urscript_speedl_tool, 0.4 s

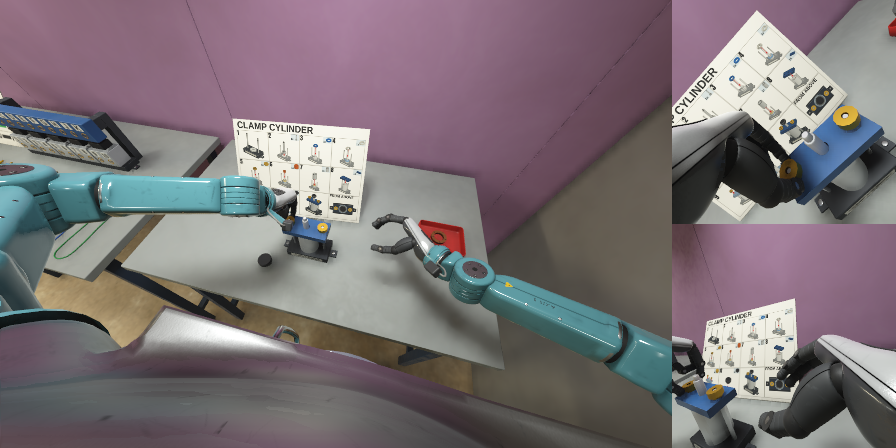R 105 480 308, -83 50 23, 15 -19 97, 46, tips 15 17 125, 21 77 125, 4 77 125. L -127 493 368, -1 100 0, -30 0 -95, 10, tips 16 -29 124, 15 -65 125, 7 -43 73. Base. Head 14 54. Camera 634, 0 81 58, 100 0 0

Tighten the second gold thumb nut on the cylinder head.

speedl(in_tool([0.000, 0.000, 0.000, 0.00, 0.00, 0.00]), a=5) # right
rq_move(132) # right
set_thumb([0.000, 0.000, 0.000]) # right
set_index([0.000, 0.000, 0.000]) # right
set_middle([0.000, 0.000, 0.000]) # right
speedl(in_tool([0.003, 0.003, 0.000, -0.01, 0.00, 1.52]), a=5) # left
rq_move(255) # left
set_thumb([0.004, -0.015, -0.006]) # left
set_index([0.003, 0.014, -0.006]) # left
set_middle([0.000, 0.000, -0.006]) # left
set_base([0.000, 0.000, 0.000])
set_head([0.00, 0.00])
